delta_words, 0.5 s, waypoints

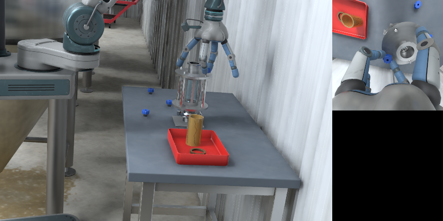R 173 368 1614, 0 100 0, 40 0 92, 21, tips 0 -20 156, 98 0 156, 0 20 157, -98 0 156. Camera 577, 3 31 95, 100 -10 0

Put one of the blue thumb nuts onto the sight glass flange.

R left 1 open 17t500491500i515500492m500508500r485500491
